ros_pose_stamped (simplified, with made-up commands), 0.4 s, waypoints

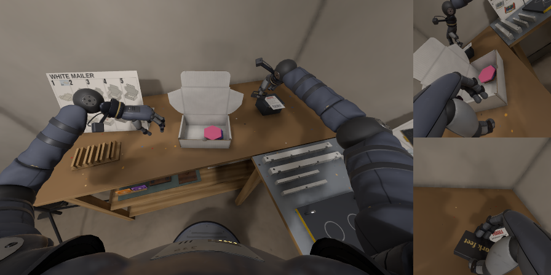R 769 -278 159, 15 22 -96, 89 -45 3, 41, tips 15 17 125, 24 71 125, 7 76 126, -10 43 56, -22 42 51. L 495 216 161, 6 -19 -98, -32 93 -20, 37, tips 15 -21 125, 24 -73 125, 6 -73 125, -10 -40 66, -22 -39 59. Base. Head 1 52. Camera 126 1 588, 62 1 -79, 1 -100 0
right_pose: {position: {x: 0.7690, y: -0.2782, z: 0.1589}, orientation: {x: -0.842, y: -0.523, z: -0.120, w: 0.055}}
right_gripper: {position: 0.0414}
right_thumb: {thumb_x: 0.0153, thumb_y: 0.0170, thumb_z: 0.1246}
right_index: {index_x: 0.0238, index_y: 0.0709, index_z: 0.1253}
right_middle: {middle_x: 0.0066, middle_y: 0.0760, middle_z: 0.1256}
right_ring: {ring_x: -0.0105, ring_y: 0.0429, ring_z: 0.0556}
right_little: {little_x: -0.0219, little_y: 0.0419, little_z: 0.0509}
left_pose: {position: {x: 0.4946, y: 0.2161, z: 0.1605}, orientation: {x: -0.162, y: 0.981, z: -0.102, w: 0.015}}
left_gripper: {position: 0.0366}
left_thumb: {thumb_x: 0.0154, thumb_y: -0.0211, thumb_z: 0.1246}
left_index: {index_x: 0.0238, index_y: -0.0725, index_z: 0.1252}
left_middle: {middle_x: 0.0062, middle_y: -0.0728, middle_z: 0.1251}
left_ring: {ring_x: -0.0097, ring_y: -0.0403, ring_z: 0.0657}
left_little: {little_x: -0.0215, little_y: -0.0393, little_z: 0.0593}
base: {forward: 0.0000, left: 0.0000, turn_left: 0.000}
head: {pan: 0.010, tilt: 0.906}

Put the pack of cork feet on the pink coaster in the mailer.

right_pose: {position: {x: 0.7689, y: -0.2777, z: 0.2010}, orientation: {x: -0.842, y: -0.523, z: -0.121, w: 0.054}}
right_gripper: {position: 0.0266}
right_thumb: {thumb_x: 0.0157, thumb_y: 0.0331, thumb_z: 0.1222}
right_index: {index_x: 0.0233, index_y: 0.0673, index_z: 0.1241}
right_middle: {middle_x: 0.0060, middle_y: 0.0640, middle_z: 0.1219}
right_ring: {ring_x: -0.0107, ring_y: 0.0432, ring_z: 0.0552}
right_little: {little_x: -0.0212, little_y: 0.0411, little_z: 0.0518}
left_pose: {position: {x: 0.4947, y: 0.2163, z: 0.2016}, orientation: {x: -0.162, y: 0.981, z: -0.102, w: 0.016}}
left_gripper: {position: 0.0363}
left_thumb: {thumb_x: 0.0152, thumb_y: -0.0207, thumb_z: 0.1246}
left_index: {index_x: 0.0234, index_y: -0.0724, index_z: 0.1257}
left_middle: {middle_x: 0.0067, middle_y: -0.0734, middle_z: 0.1257}
left_ring: {ring_x: -0.0097, ring_y: -0.0403, ring_z: 0.0658}
left_little: {little_x: -0.0212, little_y: -0.0392, little_z: 0.0587}
